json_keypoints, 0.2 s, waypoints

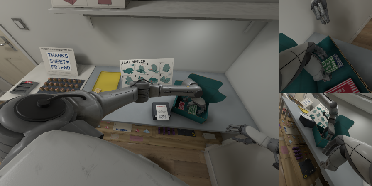R 536 -363 85, 15 24 -96, 50 82 28, 28, tips 15 28 134, 26 72 135, 7 72 135, -11 43 71. L 645 -148 31, 0 0 -100, -5 100 0, 62, tips 12 -12 134, 26 -89 135, 7 -90 136, -11 -43 71. Base. Head 28 52. Camera 122 32 717, 54 29 -79, 47 -88 0
{"right": {"points": [518.3, -391.5, 200.2, 523.8, -382.0, 78.3, 547.8, -343.0, 91.8], "thumb": [14.9, 28.2, 133.7], "index": [25.6, 72.2, 135.4], "middle": [6.5, 72.2, 135.4], "ring": [-10.9, 43.3, 71.1]}, "left": {"points": [644.3, -148.1, 151.4, 642.7, -107.0, 31.5, 646.8, -188.5, 31.3], "thumb": [12.2, -11.8, 134.2], "index": [26.0, -89.4, 135.4], "middle": [7.3, -89.8, 135.7], "ring": [-10.7, -43.4, 71.1]}, "base": [0.0, 0.0, 0.000], "head": [0.493, 0.903]}

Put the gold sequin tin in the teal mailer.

{"right": {"points": [518.3, -391.3, 200.3, 523.8, -382.0, 78.4, 547.8, -342.9, 91.8], "thumb": [15.2, 27.8, 133.7], "middle": [6.5, 72.3, 135.5], "ring": [-11.0, 43.9, 70.6]}, "left": {"points": [643.4, -147.0, 152.0, 641.9, -105.8, 32.1, 645.9, -187.6, 31.9], "thumb": [11.9, -11.2, 134.2], "index": [26.0, -89.6, 135.4], "middle": [7.3, -90.0, 135.7], "ring": [-10.7, -43.2, 71.2]}, "base": [0.0, 0.2, 0.000], "head": [0.491, 0.903]}
